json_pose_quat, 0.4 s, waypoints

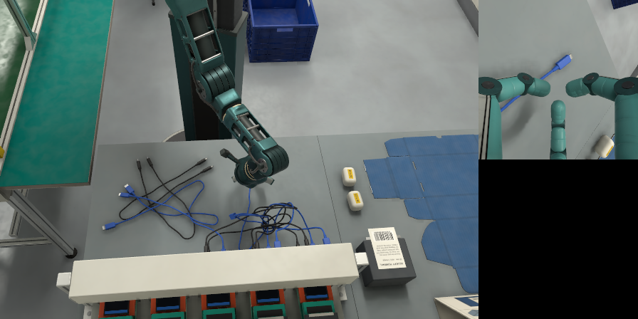R 239 302 49, -56 -4 -83, -60 71 37, 22, tips 0 -19 137, 17 10 136, -16 9 137. Base. Camera 838 427 1086, -50 -15 -85, -35 94 4
{"arm": {"position": [0.239, 0.302, 0.049], "rotation": [0.279, 0.371, -0.881, -0.094], "gripper": 0.022, "thumb": [0.000, -0.019, 0.137], "index": [0.017, 0.010, 0.136], "middle": [-0.016, 0.009, 0.137]}, "base": [0.000, 0.000, 0.000]}

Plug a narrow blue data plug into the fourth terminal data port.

{"arm": {"position": [0.239, 0.309, 0.043], "rotation": [0.272, 0.353, -0.894, -0.044], "gripper": 0.021, "index": [0.017, 0.009, 0.136], "middle": [-0.016, 0.010, 0.136]}}
